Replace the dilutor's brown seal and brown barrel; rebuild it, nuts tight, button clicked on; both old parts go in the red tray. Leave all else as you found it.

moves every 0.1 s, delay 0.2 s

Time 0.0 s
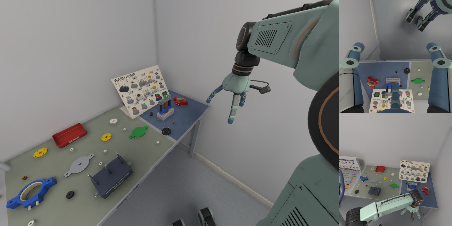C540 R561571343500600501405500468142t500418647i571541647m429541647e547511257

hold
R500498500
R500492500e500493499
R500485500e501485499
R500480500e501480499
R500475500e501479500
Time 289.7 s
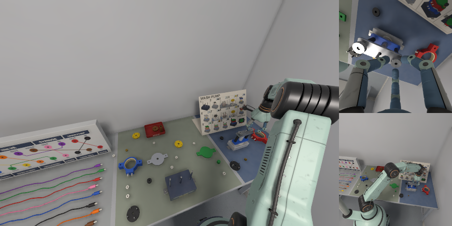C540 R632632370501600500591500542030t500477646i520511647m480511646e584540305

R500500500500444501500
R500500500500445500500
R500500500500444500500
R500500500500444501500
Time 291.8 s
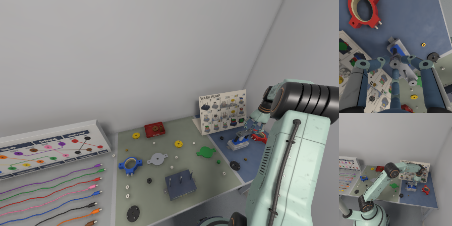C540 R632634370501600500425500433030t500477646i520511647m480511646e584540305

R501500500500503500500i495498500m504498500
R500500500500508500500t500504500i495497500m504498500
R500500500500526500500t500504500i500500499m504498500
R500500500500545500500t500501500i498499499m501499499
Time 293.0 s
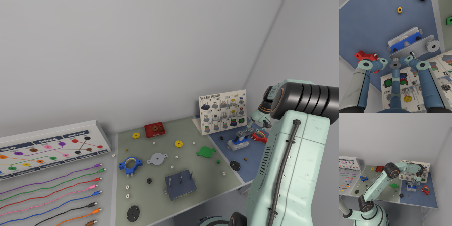C540 R633634370500600500430500572020t500482646i515509646m485510646e585541305

R501500499500555500500
R500500499500556499500i487494494m510491494
R500500499500556499500
R500500499500555500500
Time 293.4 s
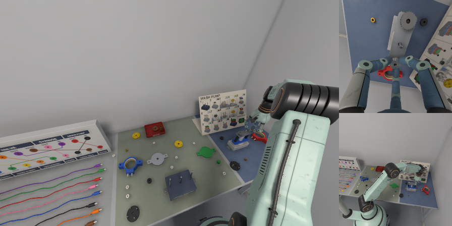C540 R633634370500600500517500598020t500482646i515509647m485510646e584541305

R500500499500555500500
R500500499500556500500
R500500499500555499500
R500500499500555499500
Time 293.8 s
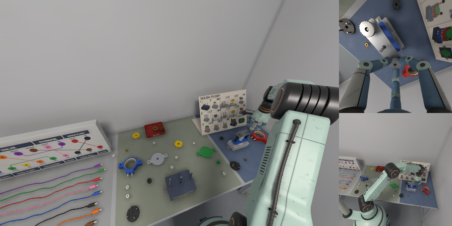C540 R633634370500600500578500562020t500482646i515509647m485509646e584541305

R499500499500555500500
R499500499500555500500
R499500499499556500500
R499500500499555499500t500509496m509490494
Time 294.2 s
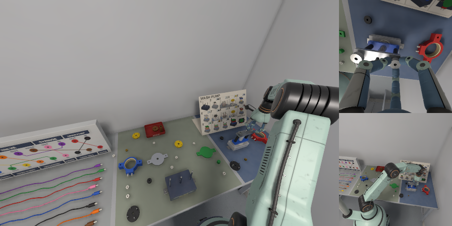C540 R633634370500600500597500474020t500482646i515509647m485509646e584541305

R499500500500556499500
R499500500500555499500
R499500500500555500500
R499500500500555500500
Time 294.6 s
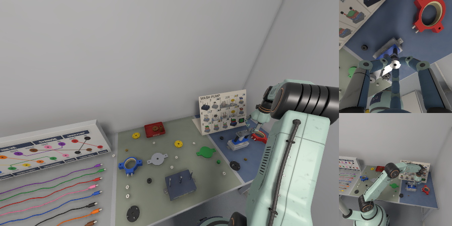C540 R633634370500600499546499411020t500482646i515509647m485509646e585541305

R499500500500555499500
R499500500500552499500
R499500501500532499500
R500500501500512500500
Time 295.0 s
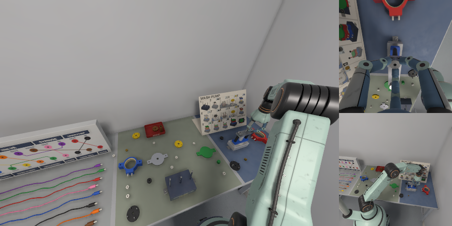C540 R633634370500600500468500405020t500482646i515509647m485509646e585541305

hold
Ri489493494m510491494
R499500501500499500500t500507497i492494496m508493496
Rt500502499i497498499m503498499
R500499501500495500500t500499500i501501500m499501500
R500498501500475500500t500497500i502502500m497501500
